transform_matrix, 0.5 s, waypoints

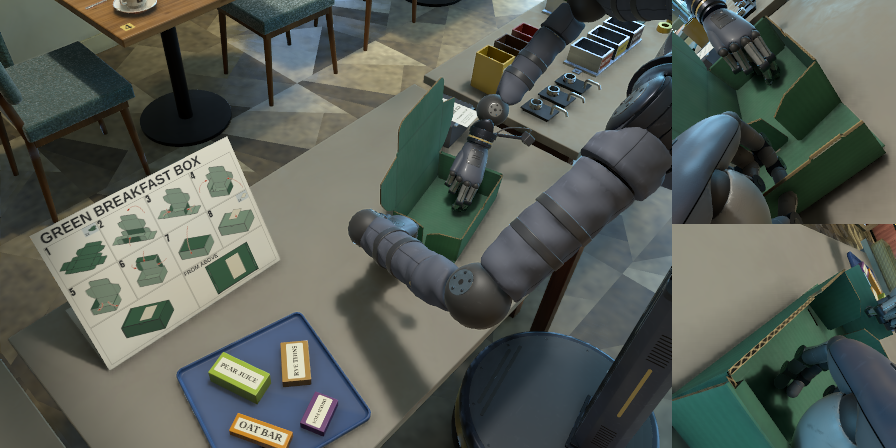R 413 -53 18, 22 10 -97, -33 94 2, 48, tips 15 14 124, 23 77 124, 6 77 125, -9 40 66, -21 39 60. L 421 212 50, 0 -10 -99, 2 99 -10, 0, tips 18 -32 108, 20 -46 105, 6 -43 64, -10 -41 57, -21 -41 52. Base. Camera 37 1020 1071, 39 -57 -72, -82 -57 0
right matrix: -0.918 -0.328 0.223 0.413 -0.313 0.944 0.101 -0.053 -0.244 0.023 -0.970 0.018; gripper: 0.048; thumb: 0.015 0.014 0.124; index: 0.023 0.077 0.124; middle: 0.006 0.077 0.125; ring: -0.009 0.040 0.066; little: -0.021 0.039 0.060
left matrix: -1.000 0.018 -0.005 0.421 0.018 0.994 -0.104 0.212 0.003 -0.105 -0.995 0.050; gripper: 0.000; thumb: 0.018 -0.032 0.108; index: 0.020 -0.046 0.105; middle: 0.006 -0.043 0.064; ring: -0.010 -0.041 0.057; little: -0.021 -0.041 0.052
base: 0.000 0.000 0.000

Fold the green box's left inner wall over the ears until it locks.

right matrix: -0.918 -0.324 0.229 0.413 -0.314 0.946 0.079 -0.054 -0.242 0.001 -0.970 -0.002; gripper: 0.030; thumb: 0.015 0.026 0.123; index: 0.023 0.072 0.125; middle: 0.006 0.073 0.124; ring: -0.009 0.040 0.061; little: -0.020 0.040 0.055
left matrix: -0.999 -0.045 0.002 0.425 -0.045 0.994 -0.101 0.204 0.003 -0.101 -0.995 0.090; thumb: 0.019 -0.046 0.098; index: 0.023 -0.032 0.095; middle: 0.006 -0.044 0.063; ring: -0.010 -0.042 0.057; little: -0.021 -0.042 0.051
